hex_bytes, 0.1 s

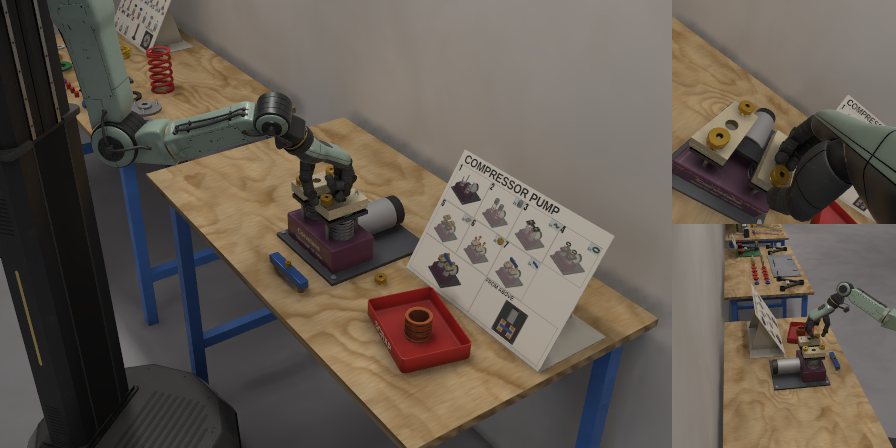R -28 913 1550, 1 100 -1, 87 0 50, 34, tips 19 29 148, 31 82 150, 8 83 150, -13 49 79. Base. Camera 1103, 0 54 84, 100 1 0

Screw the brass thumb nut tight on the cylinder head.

7FC7F88037FC7FD614B39800800800800800800800800800800800800800800800
